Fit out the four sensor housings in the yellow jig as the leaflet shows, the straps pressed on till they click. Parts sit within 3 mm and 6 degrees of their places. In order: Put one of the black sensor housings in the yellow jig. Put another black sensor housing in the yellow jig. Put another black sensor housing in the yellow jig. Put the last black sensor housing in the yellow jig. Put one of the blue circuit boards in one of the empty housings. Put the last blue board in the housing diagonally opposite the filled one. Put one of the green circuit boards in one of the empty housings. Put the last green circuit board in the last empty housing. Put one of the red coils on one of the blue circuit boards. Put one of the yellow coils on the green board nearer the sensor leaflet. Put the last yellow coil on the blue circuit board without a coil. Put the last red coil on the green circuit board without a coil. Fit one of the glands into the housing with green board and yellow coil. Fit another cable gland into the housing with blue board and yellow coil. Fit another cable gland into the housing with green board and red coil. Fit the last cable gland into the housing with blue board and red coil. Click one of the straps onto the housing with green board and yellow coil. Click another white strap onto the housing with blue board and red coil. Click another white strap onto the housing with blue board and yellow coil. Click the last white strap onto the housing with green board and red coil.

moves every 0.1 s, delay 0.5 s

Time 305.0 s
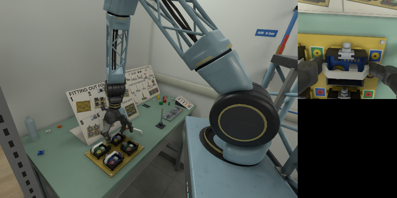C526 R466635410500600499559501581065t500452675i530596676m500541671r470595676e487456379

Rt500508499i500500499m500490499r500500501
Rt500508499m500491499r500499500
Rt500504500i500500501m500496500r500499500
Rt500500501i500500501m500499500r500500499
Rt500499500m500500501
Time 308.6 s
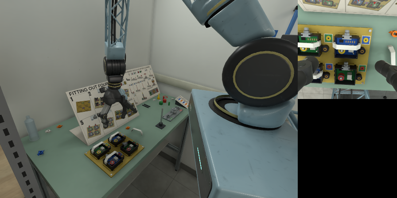C526 R466608410500600499559501581092t500441676i530624657m500556678r470624657e487430379

R506475505500508500500t500505500m500495500
R515474512500520499500
R524484518500532499500
R527496522500538499500t500500499m500498500
R528503523500539499500t500503500i500497502m500493500r500499501
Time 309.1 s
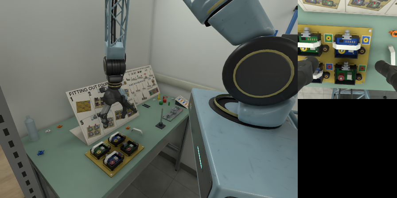C526 R466608410500600499559501580092t500441676i530624657m500556678r470624657e487430380

R528509522500539498500t500501500i500501500m500499500r500500499
R528516522501539498500i500501499m500501500
R528528522501538498500r500501499
R527539520500535499500r500503497
R521549516500528499500r500503497
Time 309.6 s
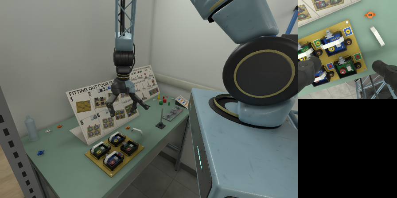C526 R476600418500600499590501543083t500445676i530624657m500551678r470624657e492423376

R514553511501519499500r500505496
R507546505501510500500
R503533501r500505496
R501516500
Rr500501499
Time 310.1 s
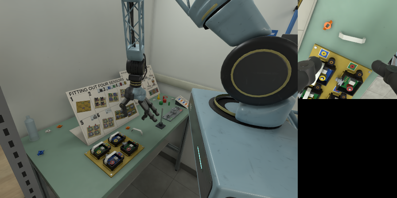C526 R491614428501600498597498476081t500446676i530624657m500550678r470621660e489433389

hold
R500499500500500500500
hold
R499500500
R499502500
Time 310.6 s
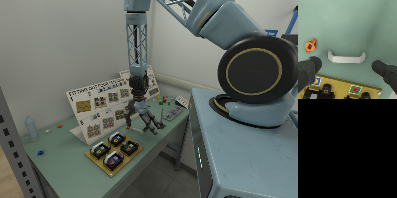C526 R494632430502600499593498463081t500446676i530624657m500551678r470625657e491449408

R500509500
R501516501
R500518501
R500517500
R500510499
